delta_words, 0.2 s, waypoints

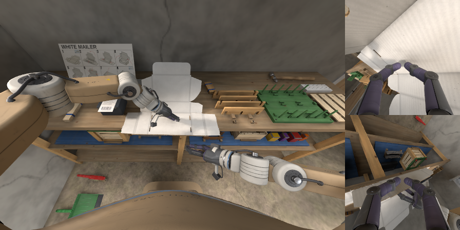R 78 487 198, -65 58 50, -76 -50 -41, 6, tips 0 -12 146, 0 11 147. L 13 501 358, 52 84 16, -75 37 55, 6, tips 0 12 146, 0 -11 147. Base. Head 0 52. Camera 534, 0 79 61, 100 0 0

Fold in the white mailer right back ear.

R right 0 tipaway 0 open 2t500497500i500502500 L left 1 up 1 open 1t500502500i500498500 B500500500
